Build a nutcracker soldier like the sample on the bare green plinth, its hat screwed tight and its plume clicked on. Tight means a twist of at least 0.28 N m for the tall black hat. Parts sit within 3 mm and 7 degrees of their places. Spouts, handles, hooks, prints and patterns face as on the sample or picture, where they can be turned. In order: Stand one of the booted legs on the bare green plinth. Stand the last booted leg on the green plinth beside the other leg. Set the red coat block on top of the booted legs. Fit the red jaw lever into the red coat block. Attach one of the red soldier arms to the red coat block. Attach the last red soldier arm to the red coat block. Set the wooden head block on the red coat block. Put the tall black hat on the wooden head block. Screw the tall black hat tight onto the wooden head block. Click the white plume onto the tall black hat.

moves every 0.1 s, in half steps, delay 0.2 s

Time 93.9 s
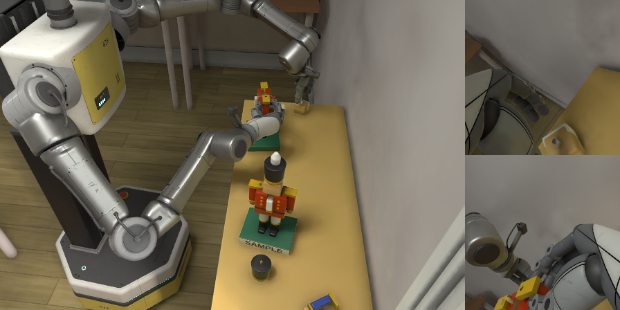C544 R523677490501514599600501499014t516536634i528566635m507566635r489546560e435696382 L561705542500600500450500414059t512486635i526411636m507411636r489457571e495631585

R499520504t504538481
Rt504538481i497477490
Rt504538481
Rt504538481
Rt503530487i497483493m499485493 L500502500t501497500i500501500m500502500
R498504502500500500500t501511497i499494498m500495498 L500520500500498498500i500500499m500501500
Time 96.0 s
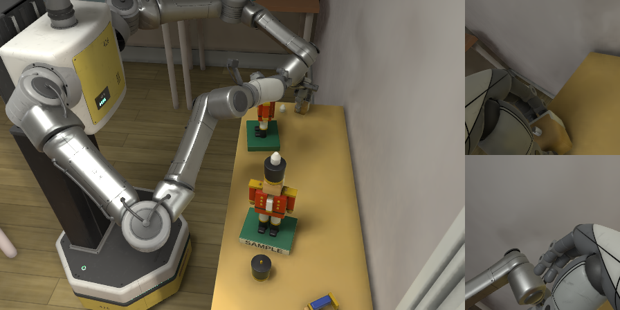C544 R522645484501531595600504498045t514520634i526581636m507581636r489544571e450668371 L561717542500600500451500413038t514476634i526422635m507422635r489457569e496637583

R490462390473500503500 L498476500t501479495r500499497
R490472388473500503500 L498470498t501479495r500499497
R491480386475502503500 L498476498t501480495r500499497
R491484386475502503500 L498488500t501479495r500499497
R491488386475500503500 Lt501479495
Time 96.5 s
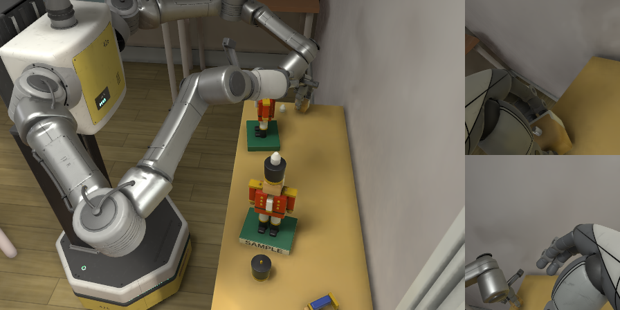C544 R520633457501554584600505495066t512510635i526592636m507592636r489544571e440638351 L561713542500600500451500413038t514476634i526422636m506422635r489456564e495635584

R490492388475500503500 Lt501479495r500499499
R490498390477502503500 Lt501479495r500499499
R490502390475502501500e451464480 Lt501480495
R490508388475502501500 Lt501480495
R492514390473502503500 Lt501479495
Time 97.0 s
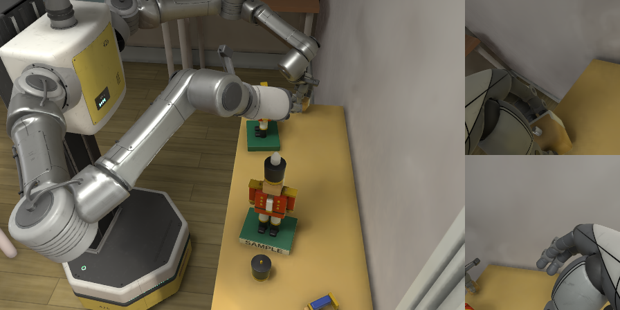C544 R518631429501569572600507493067t512509635i526592636m507592636r489544571e423624342 L561712542500600500451500413038t514476634i526422636m506422635r489454561e495635584

R491524392473502503500 Lt501479495
R492532396471502502500 Lt501480495
R491546402469504502500 Lt501480495
R491560413469504502500 Lt501480495
R492576427469504502500 Lt501479495
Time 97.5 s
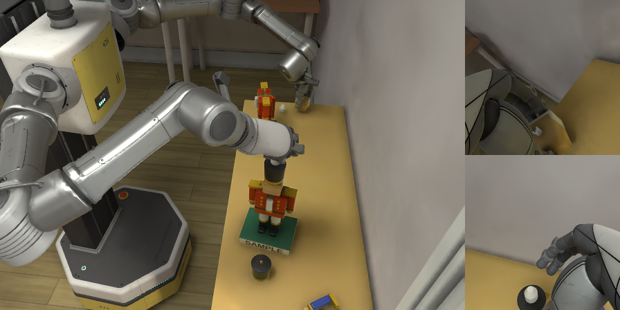C544 R516637396500585553599506489067t512509635i526592636m507592636r489544571e411619338 L561712542500600500451500413038t514476634i526422636m506422635r489454560e496635584

R494588442469504502500 Lt501480495
R495602464471504502500 Lt501480495
R496608481473502501500 Lt501480495
R498612491476502499500e508544500 Lt500480495
R497614495478502500500e514546501 Lt500480495
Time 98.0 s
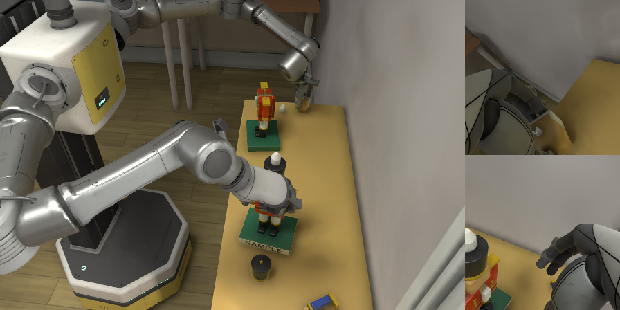C544 R515659377500596528599505484067t512509635i526592636m507592636r489544571e406622336 L561712542500600500451500413038t514476634i526422636m506422635r489454560e496635584

R498612500478502500500 Lt500480495
R498606502480504500500 Lt500480495m500510497
R498592500482504500500 Lt500480495
R496576499486502499500 Lt500480495
R498554500492500498500 Lt500480495
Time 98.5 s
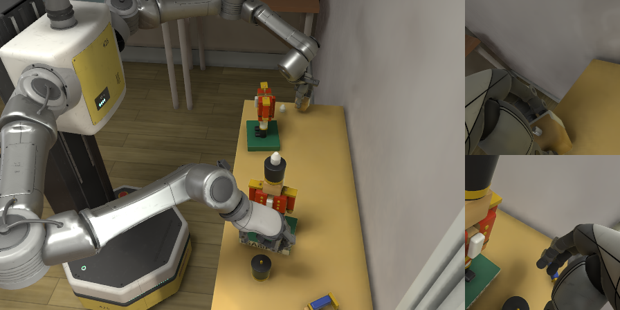C544 R515689374500600508598502482067t512509635i526592636m507592636r489544571e408635336 L561712542500600500451500413038t514476634i526422636m507422635r489454560e496635584

R498536502496500499500 Lt500480495
R498516502 Lt500480495
Lt500480495
Lt500480495
Lt500480495
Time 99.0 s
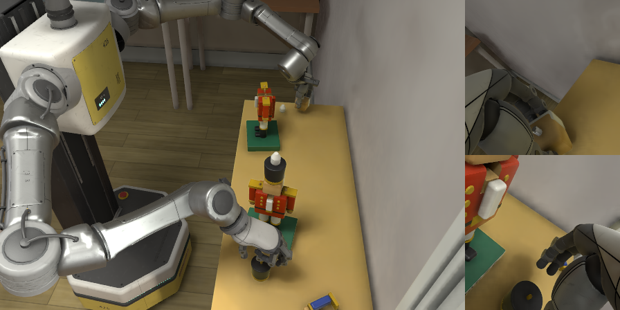C544 R514702373500600501598500481067t512509635i526592636m507592636r489544571e409644337 L561712542500600500451500413038t514476634i526422636m507422635r489454560e496635584

Lt500480495
Lt500480495
R500496502 Lt500480495
L497498504t500480495
Lt500480495
Lt500480495
L500498500t500480495
Lt500480495
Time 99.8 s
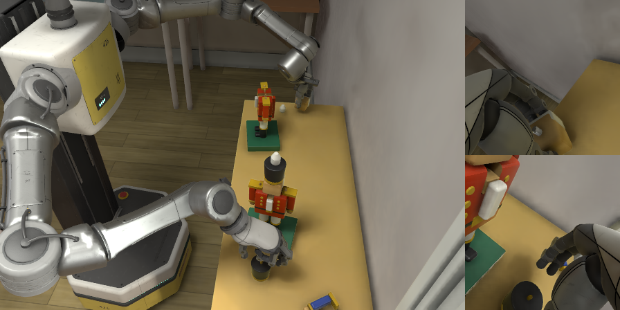C544 R515702374500600501598500481067t512509635i526592636m507592636r489544571e409644337 L561712542500600500451500413038t514476634i526422636m507422635r489454560e495635584

L495484497500504500500t500480495
L486460489500512500500t500480495
L476434479500522500500t500480495
L466416469500532500500t500480495
L459408463500536500500t500480495
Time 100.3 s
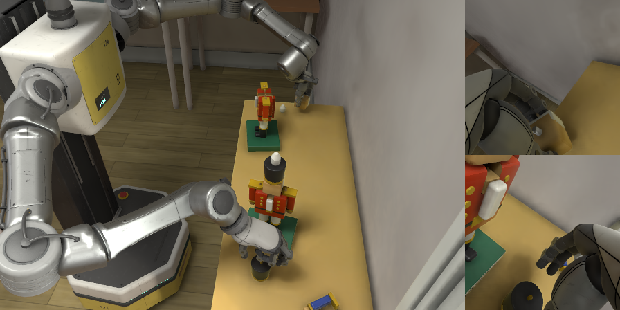C544 R515702374500600501598500481067t512509635i526592636m507592636r489544571e409644337 L560708541500600500448500415038t514476634i526422636m507422635r489454560e495633585

L457408461500538500500t500480495
L457412461500540500500t500480495
L457414461500540500500t500480495
L455418458500540502500t500480495
L452422454500540502500t499480495
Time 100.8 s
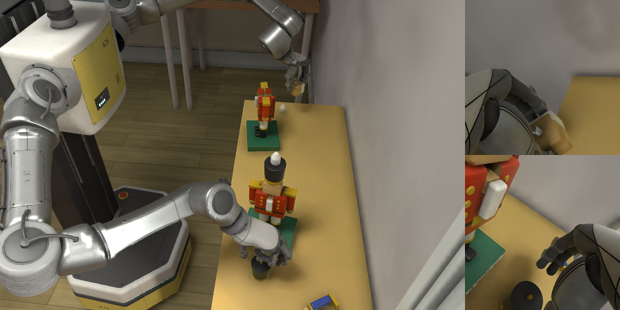C544 R515702374500600501598500481067t512509635i526592636m507592636r489544571e409644337 L550686531502600500423501436038t514476634i526422636m507422635r489454560e491619592

L447430448500540502500t499480495
L444438446500538500500t499480495
L440450443500538500500t499480495
L437460438500538500500t499480495
L439476441500536502500t499480495
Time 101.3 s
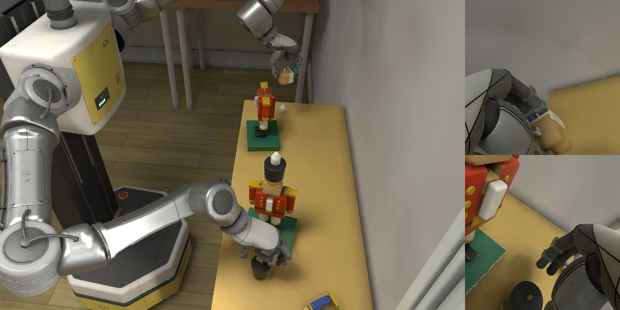C544 R515702374500600501598500481067t512509635i526592636m507592636r489544571e410644337 L537667519502600500406502467038t514476634i526422636m507422635r489454560e488609594

L445488448500530502500t499480495
L462502464500520502500t499480495
L479516483500510500500t499480495
L491518496498504500500t499480495
Lt499480495
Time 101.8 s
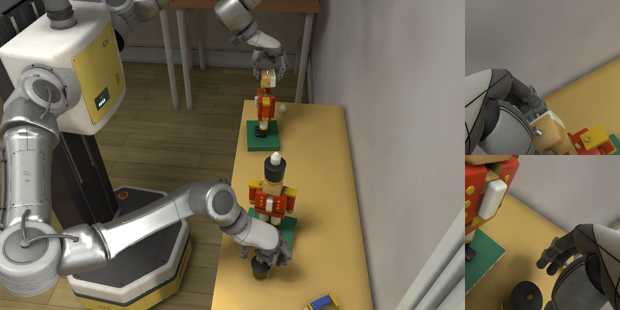C544 R515702374500600501598500481067t512509635i526592636m507592636r489544571e410644338 L523661504502600501400502495038t514476634i526422636m507422635r489454560e490606590

Lt499480495
Lt499480495m500509498
Lt499480495
L500504500t500471491i498515496m499514496
L500512502t501467489i498518495m499516494
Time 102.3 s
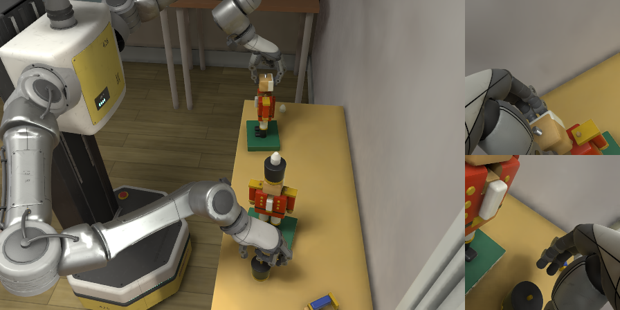C544 R515702374500600501598500481067t512509635i526592636m507592636r489544571e410644338 L522664504502600500400502497038t514476634i526422636m507422635r489454560e490608590

L498518502t501466489m499517494
L497518504t501466489
L497516504t501466488i498518495
L500512502t501466488
L500508502t501466488
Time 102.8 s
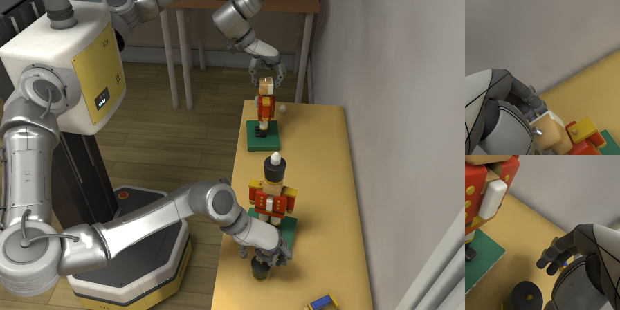C544 R515702374500600501598500481067t512509635i526592636m507592636r489544571e410644337 L523667503502600500400502497037t514476634i526423635m507422635r489454560e491609590

L498504502t501466488
Lt501466489
Lt501466489
Lt501466489
L498502502t502459485i497522494m499520493
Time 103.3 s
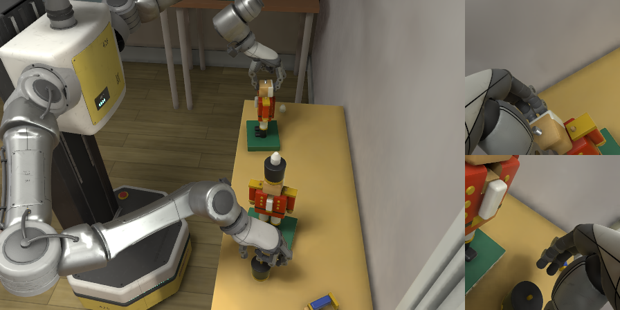C544 R515702374500600501598500481067t512509635i526592636m507592636r489544571e410644338 L523670504502600500400502497037t514476634i526423635m507422635r489454560e491610590

L498506502t503458483i497523493m499521492
L498512500t503458483
L500514500t503458483
L500516502t502458483
L500522502t502458483
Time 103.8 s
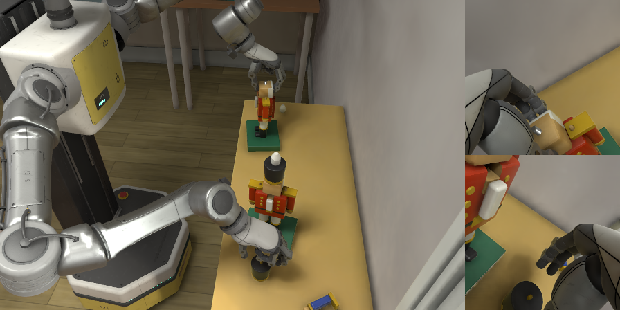C544 R514702374500600501598500481067t512509635i526592636m507592636r489544571e410644338 L523671504502600500400502497036t514475634i526423635m507422635r489454560e491611590

L500524502t505458483
Lt505458483
Lt505457483
Lt505457483
Lt505457483
L498522502t505456482m499521492
L498526502t505456482
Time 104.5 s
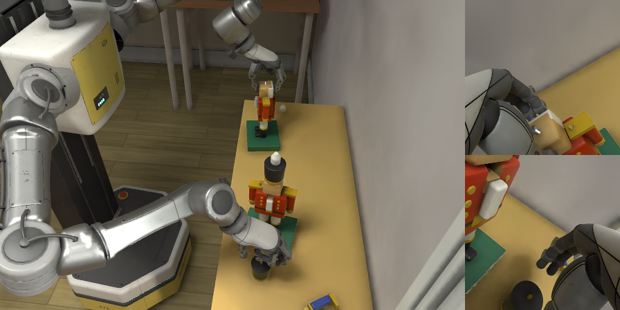C544 R514702374500600501598500481067t512509635i526592636m507592636r489544571e410644338 L523671504503600499400502497036t514476634i526423635m507423635r489454560e491612590

Lt505456482
Lt505456482
Lt505456482
Lt505456482
Lt505456482
R500508502t500502500i500498500m500496500 L498518502t502476494i499512498m500511497
R500526500498500502500t501503500i500496500 L498504500t500500499i500501500m500501500
R500538500m500496500 L500498500500500500500t500501500i500499500m500500501
R500536500t500503500 Lm500499500
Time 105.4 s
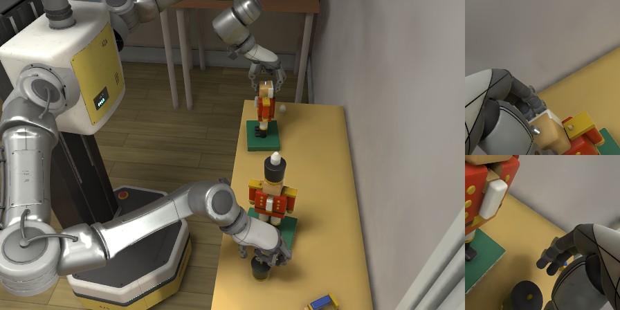C544 R514703374500600501598500481066t512510635i526592636m507591636r489544571e410644338 L523671504503600500400503497037t514476634i526423635m506423634r489454560e491612590

R498528502t501503500i500495500m500496500 Lt500499500i500499500
R495522503m500495500 Lt500499500i500499500m500499499
R498512502t501504500i500495500m500495500 L498482502t499503500i500495500m500496500r500500501
R498504502t501504500i500494500m500494500 L497456504t499508500i500491500m500491500r500502505
R498500502t501504500i500494500m500494500 L491438523t499506500i500493500m500492501r500501506
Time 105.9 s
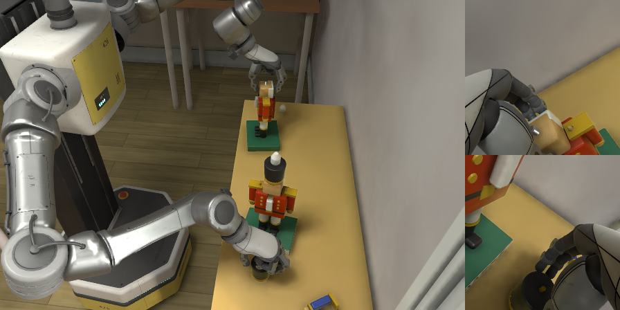C544 R515711373499600500598501481054t513514634i526585636m507585636r489544571e410649339 L523671503502600500400502497042t514479634i526421635m507421634r489454560e491612590

Rt501504500i500494500m500494500 L482438558t500503500i500498500m500496501r500501506
Rt500500499i500494500m500499500 L476454587m500501500r500501506
Rt501508499i499496499m500497499 L473472603t500499500m500502500
Rt501517497i499494498m500494497r500500497 L476484599r500501503
Rt502523496i499492498m500491497 L479490583
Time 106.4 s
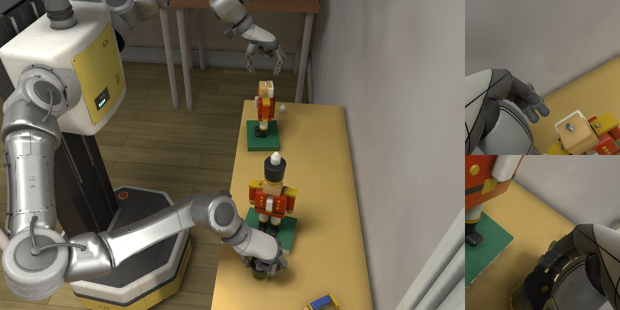C544 R515712373499600500598501481045t513517634i526578636m507578636r489544571e410650339 L520658513503600499400503497055t513485634i526414635m507413635r489456568e483605600

R498496500t502521496i499491498r500500497 L483494562r500500501
R498492500t501521496i499489498m500490497r500500497 L487494542
R500482500t501521496r500500497 L493496525
R500472500t501521496r500500497
R498472500t501521496r500501497
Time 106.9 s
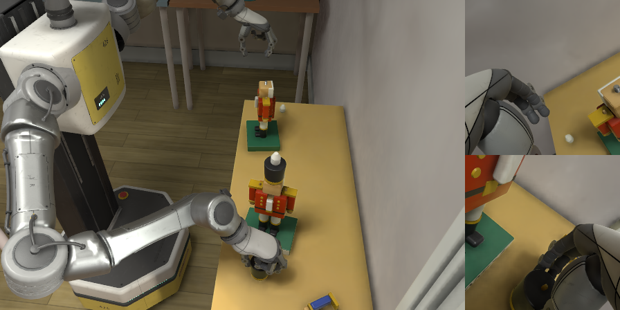C544 R514712374499600500598501481042t513520634i526578635m507578635r489544568e410650339 L516656532503600499400503497054t513484634i526414635m507414635r489457571e465603617

Rt501521496r500501497
R498494502t501521496r500501497
Rt501521496
Rt501521496r500501498
R496482501500498500500t501521496e502484498 L498492498496500501500t499503500i500497500m500497500
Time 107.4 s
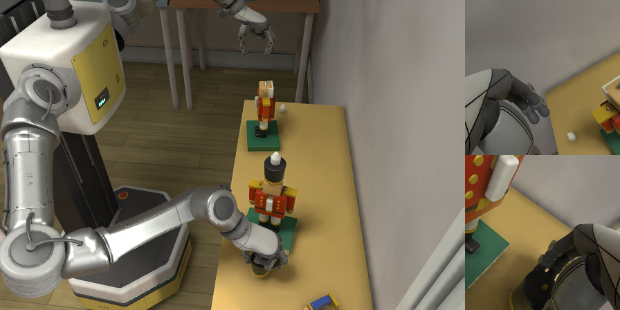C544 R514707373499600500598501481042t513519634i526577636m507578635r489545562e410647338 L515656534502600500400502497054t513484634i526414635m507414635r489456571e464602618

R491456502500492500500t501521496r500501499e493466493 L502484490486500499500
R485426505500482500500t501521496e488446489 L506476483476500499500
R478402508500472500500t501521496e480432488 L509474477467502500500
R476388509500468500500t501521496e476422489 L509476475463500501500
R473384511500466500500t502521496 L510484473461500500500
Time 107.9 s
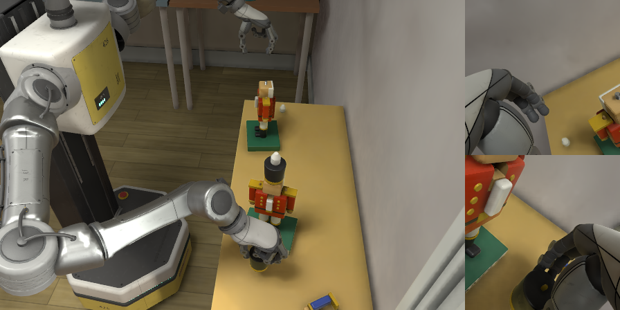C544 R513699374499600500599501487042t513519634i526577636m507578635r489546560e408640337 L516653532502600490400502497059t512487634i526412635m507411635r489456571e462602619

R473386511502466500500t502521496 L511494474459500500500
R473386511502464500500t502521496 L511504476459500500500
R474388515502464502500t502521496 L509514477459500500500
R475390523500462502500t502521496 L506526479459502500500
R478398538500460500500t502521496 L506538481460502498500
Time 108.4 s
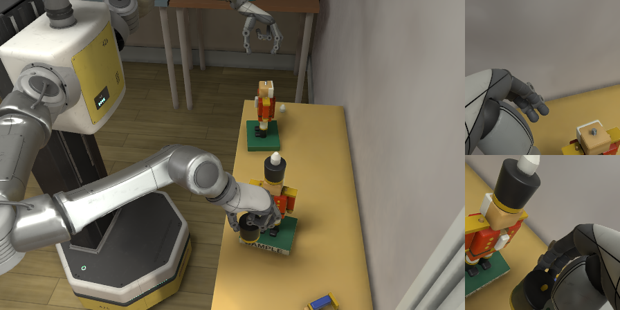C544 R507671377500600500598500517042t513519634i526577636m507578635r489546560e401621335 L519650523502591458400500497059t512487634i526411635m507411635r489456571e457604624

R479408551502460500500t502521496 L508548481460500498500
R484420560502460502500t502521496 L507554477461500500500
R488432569502460502500t502521496 L507558475463500501500
R492442580502460502500t502521496 L504558470467500500500e524546495
R494450591502460500500t502521496e565494519 L503552466473500501500
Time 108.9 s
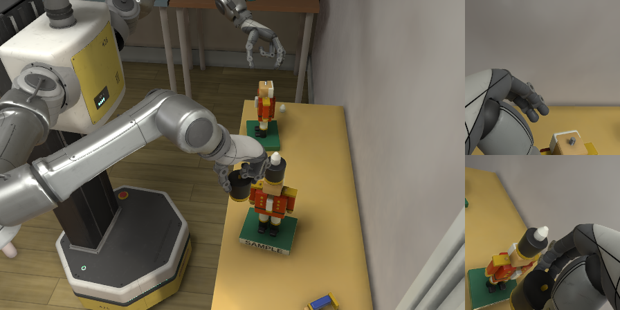C544 R501646387500600499586500550042t513519634i526577636m507578635r489546560e402612336 L522659516501570429400500498059t512487634i526411635m507411635r489456571e454612627

R495458597502460500500t502521496e574494525 L501540465482500500500
R497466604502460500500t502521496e580500529 L500526471
R498472608502460500500t502521496e589502536 L498512481
R500480612500460500500t502521496e591502543
R501486615502462500500t502521496
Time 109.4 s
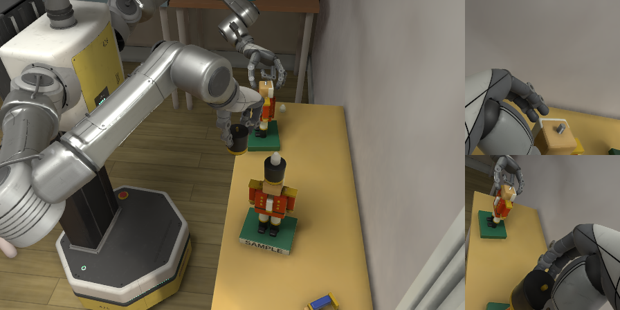C544 R500634411499600500563501578042t513519634i526577636m507578635r489546560e419610341 L523671507500554416400499499059t512487634i526411635m507411635r489456571e460624625

R503490615502464500500t502521496
R504494613502464500500t502521496
R506498613502464500500t502521496
R506500613502466500500t502521496
R506500613502466500500t502521496m499490498e581500584
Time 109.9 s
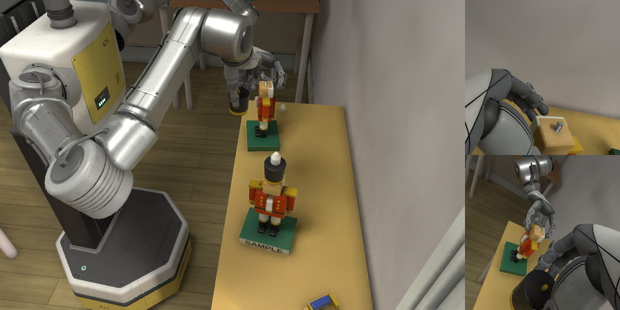C544 R501631441499600500532501595042t513519634i526577636m507578635r489546560e442611355 L523671506501554416400499498059t512487634i526411635m507411635r489456571e461625624

R508500612502464498500t502521496e574498588
R510502612502464498500t502521496
R512506611500464498500t502521496i498489497
R514506611502464498500t502521496
R519510606502462498500t502521496
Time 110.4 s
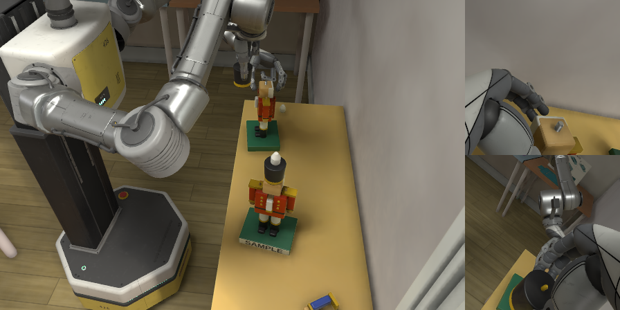C544 R504631468498600500503500600042t513519634i526577636m506577636r489546560e463611378 L523671506501554416400499498059t512487634i526411635m507411635r489456571e461625624

R524516601502462498500t502521496
R536528585502462500500t502521496
R553542562500464498500t502521496e526514613
R558552536500470498500t502521496e517514597
R552552517500478498500t501521496
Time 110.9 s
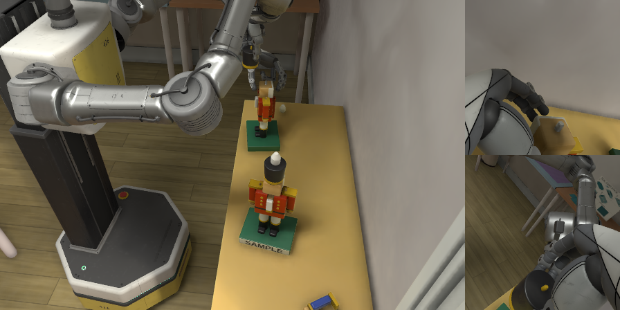C544 R511636499498600500465499594042t513519634i526577635m506577636r489546560e477614409 L523671506501554416400499498059t512487634i526411635m507411635r489456571e461625624

R534546505500486498500t501521496
R515536499t501521496
R502522498500498498500t501521496
Rt501521496
Rt501521496
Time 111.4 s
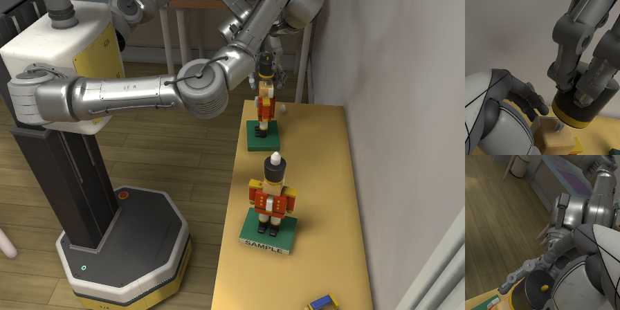C544 R523649504498600500449499586042t513519634i526577635m506577636r489546560e480619425 L523671506501554416400499498059t512487634i526411635m507411635r489456571e461625624

Rt501521496
Rt501521496
Rt501521496
Rt501521496 L496498497
R495498495t501521496 L495498495
Rt501521496
Rt501521496
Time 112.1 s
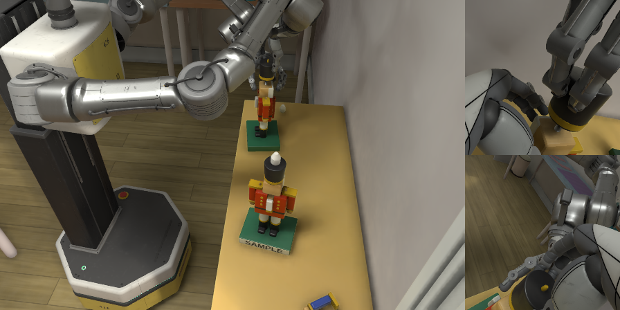C544 R523650504498600500448499586042t513519634i526577635m506577636r489546560e480620425 L523671506501554416400499498059t512487634i526411635m507411635r489456571e461625624

R496498497t501521496
Rt501521496m501491497
R496500497t501526494i498487497m500489496 Lt500497500i500502500m500502500
R496508499500500498500t503539488i497480495m500482493r500500501 L498496500500498498500t501494500i500505500m500505500
R496516499501500496500t504542486i497478494m499481493 L498494502t501491500i500508500m500508500
R496518499t504543485i497477493m500480492 L496496499500498498500t502490500i500510500m500510500
R496514499t504543485r500500499 L496500497t502490500i500511500m500511500
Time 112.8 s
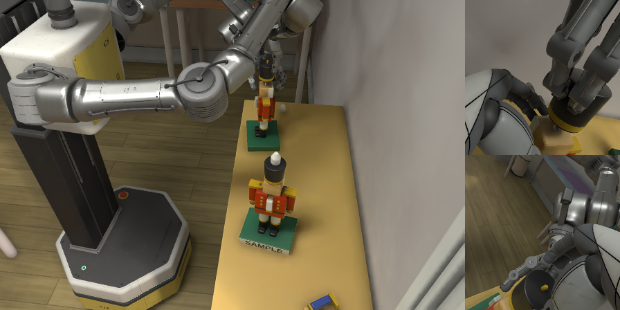C544 R523651504499600500448499586041t514520634i526577635m507577635r489546560e480620424 L523671506501554416400499498055t513484634i526413635m507413635r489456571e461626624

R496512499t503543485 Lt500499500i500501500m500500499
R496512499t503543485 Lt501484496i499506498m500505497r500500498
Rt503543485 Lt503468490i498513496m500512495r500500497
Rt503543485 Lt504461486i498518495m499517494r500500497
Rt504543485 Lt504463486r500500497
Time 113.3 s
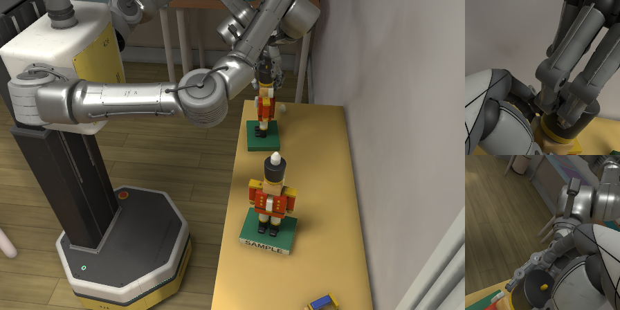C544 R523655504500600500448500586040t514520634i526577635m507577635r489546560e480623423 L523671506502554416400500497040t514477634i526422635m507421634r489456571e461626624

Rt504543485 Lt504460485i498521495m499520494r500500497
R496502497500506500500t503540487i497479494m499481493 Lt504460485r500500497
R498502498500540500500t502533491i497482496m499485495e495502456 Lt504460485r500499497
R498502498500578500500t501528493i498485496m499487496 Lt504460484r500499497
R497502495500596500500t501525495i498486497m500489497 Lt504460484r500499497
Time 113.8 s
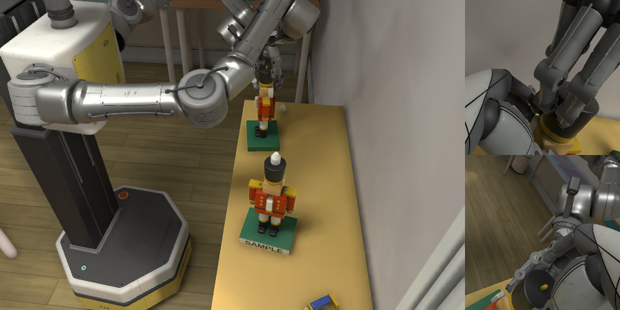C544 R523655504500600500450500586041t514520634i526577635m507577635r489546560e480623423 L523671506502554416400500497037t514476634i526423635m506423635r489456566e461626624

R496502497502600500500t500522495i498487497m500490497 Lt504460485r500499497
R496502499502600498500t500521496i498489498 Lt504460485i497521494
R494502501502600498500t500520496m500492498 Lt504460485r500499499
R494502501502600500500t500519497i498490498 Lt504460485r500499499
R496502501502600500500t500518497 Lt504460484
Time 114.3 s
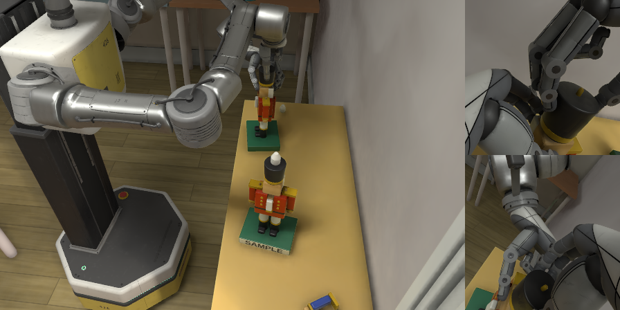C544 R523655504500600499528501596042t513519634i526577635m507577635r489546560e477620404 L523671506502555416400500497037t514476634i526423635m507423635r489455561e461626624

R496502501500600500500t500518497m500493498 Lt504460484i498520494
R496502501500600498500t500518497i499491498 Lt504460484
R496502501500600498500t500517497 Lt504459484
R496502501498600500500t500517497 Lt504459484
R498502502498600500500t499517497 Lt504459484
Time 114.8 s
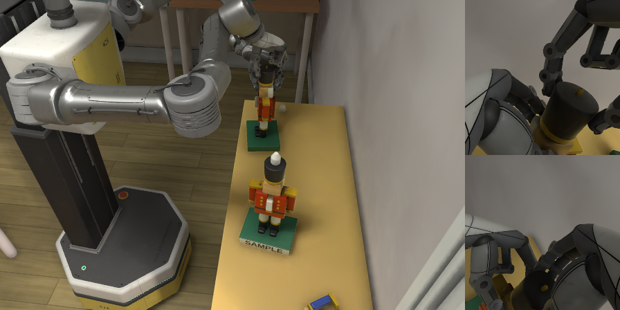C544 R523655504500600501593500537042t513519634i526577636m506577635r489546560e477614407 L523671506502555416400500497037t514476634i526423635m507423635r489454560e461626624

R496504501498598500500t499513498i499493499m500495499e501454596 Lt504459484
R496502501498584500500t500504500i500498500m500498500e491430586 Lt504460484
R496502501498560500500t500499500i500501500m500500501e486434569 Lt504459484
R496500499498514500500m500501500e487450524 Lt504460484
R498500498500466500500t500499500i500501500 Lt504460485
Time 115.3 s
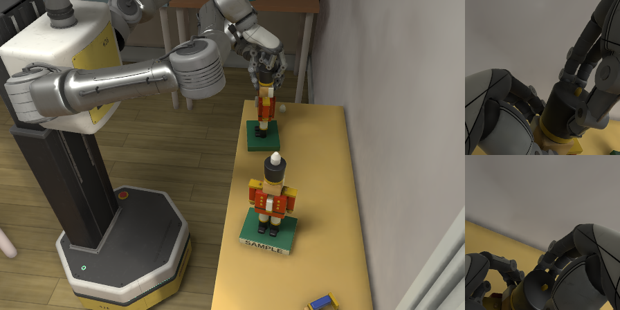C544 R523655504500600501589500454043t513519634i526578636m506577635r489546560e478604428 L523671507503554416400500497037t514476634i526423635m507423635r489454560e461626624

R496498497500424500500t500499500m500500499 Lt504460484
R496498497500398500500t500497500i500502500m500502499 Lt504460484
R496496497502388500500t499496500i500507500m500507500r500499503 Lt504460484
R495496497502386500500t500498500i499506500m501507500r500497506 Lt503460484
R496496497502386500500t500501500m500504500r500497507 Lt503460485
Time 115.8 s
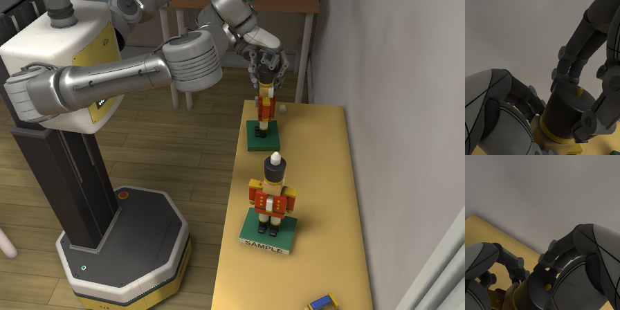C544 R523656504500600499599500489048t513516634i526580636m506580635r489546560e476600419 L523671506503555416400500497037t514476634i526423635m507423635r489454560e461626624

R496496497502386500500r500499506 Lt503460485
R498496498502390500500m500499500r500500505 Lt503460485
R498496498504394501500 Lt503460485
R498496498504394501500r500500502 Lt503460485
R498496498502392500500r500500501 Lt503460485
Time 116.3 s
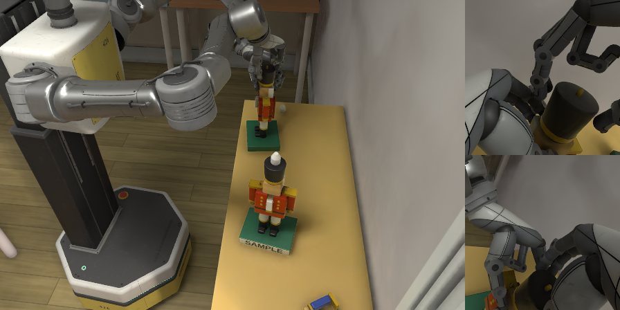C544 R522656504500600498560501580054t513516634i525586636m506586635r489543569e474608402 L523671506503555416400500497037t514476634i526423635m507423635r489454560e461626624

R496496499502390502500 Lt503460485
R496496501502386502500t500501500i500499500m500499500 Lt503460485
R496496499500386502500t501504500i500495500m500496500 Lt503460485
R494496499500386502500t501505500m500495500 Lt503460485
R492496500500416502500t501505500i500496500m500495500 Lt503460485
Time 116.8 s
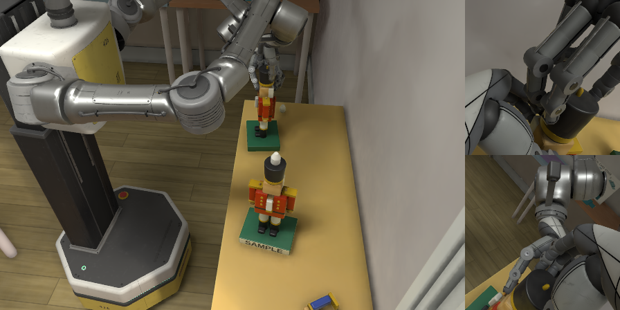C544 R523655504501600500467500594053t513516634i525585636m507585635r489543571e479618415 L523671506503555416400500497037t514476634i526423635m507423635r489454560e461626624

R492498500498462502500i500498499m500499499e495484566 Lt503460485
Rt500508499i500496499m500498499r500500498 Lt503460485
R495496495t501514498i500494499m500495499r500500497 Lt503460484m500519493
Rt501514497i499493499m500495499r500500497 Lt503460484
Rt501515498i499492499m500494499r500500497 Lt503460484
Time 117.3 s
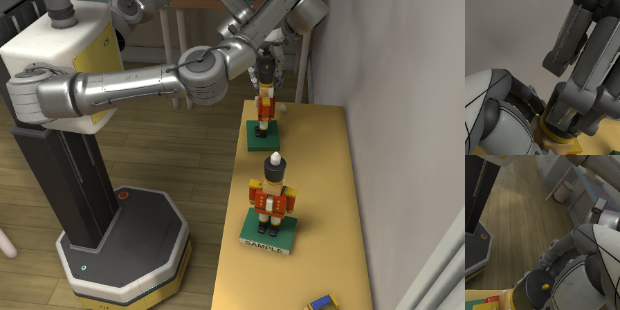C544 R523655504500600501421500561045t513520634i525580635m507580635r489543571e480617436 L523671506503555416400500497037t514476634i526423635m507423635r489454560e461626624

Rt501513498r500500497 Lt503460485
R494496501t501512498r500500497 Lt503460485
Rt500510498i500494499m500496499r500501497 Lt503460484
Rt500508499i500496500m500498500r500501497 Lt503460484
Rt500507499 Lt503460484
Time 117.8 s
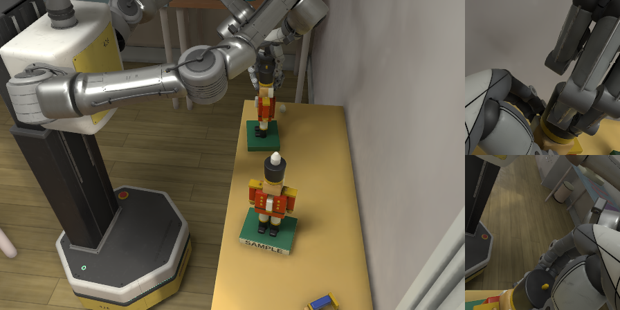C544 R522655504500600500421500561043t514520634i525579635m507579635r489543565e480616436 L523671506503555416400500497037t514476634i526423635m508423635r489454560e461626624

Rt500506499i499497499m500499499r500501499 Lt503460484
R496498497500514500500t500505499i499498499m500499499r500501500 Lt503460484
R496498497500554500500t500504500r500500502 Lt503460485
R496498497500594498500t501508499i500497500r500500503 Lt503460485
R497498495502612498500t501512498i500495499m500496499r500500501e490496369 Lt503460485
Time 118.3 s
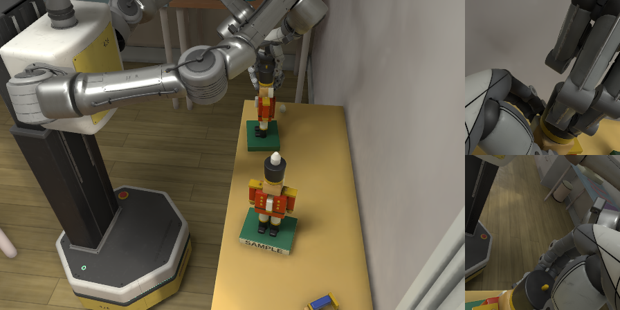C544 R522655504500600500423500564044t513519634i526579635m507579635r489545562e480617435 L523671506503554416400500497037t514476634i526423635m508423635r489454560e461626624

R496498497504614501500t501516497i499493499m500494499r500501499 Lt503460485
R496498501504610501500t501514498m500495499r500501497 Lt503460485m498519493
R496498501502606498500t501513498 Lt503460485
R496498501502604498500t501511498i499494499m500496499r500501498 Lt503460485
R494498499502604498500t501510499i500495499m500497499r500501498e488462487 Lt503460485
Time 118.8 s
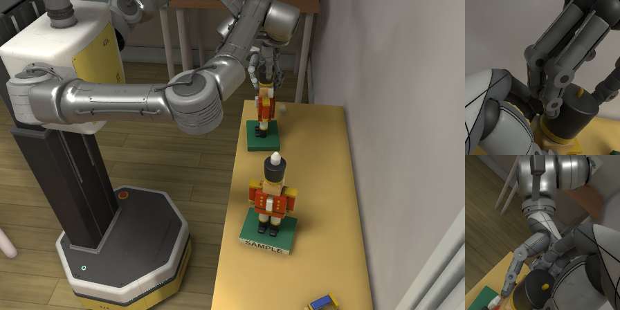C544 R523655504500600499505501600043t514520634i526579635m507579635r489546563e477613407 L523671506503555416400500497037t514476634i526423635m507423635r489454560e461626624

R494498499502608498500t500509499 Lt503460484
R496498501502612498500t500509499 Lt503459484
R498498502500614498500t500508499 Lt503459484
R498498502500614498500t500508499 Lt503459484
R498498500498614498500e508472600 Lt503460484
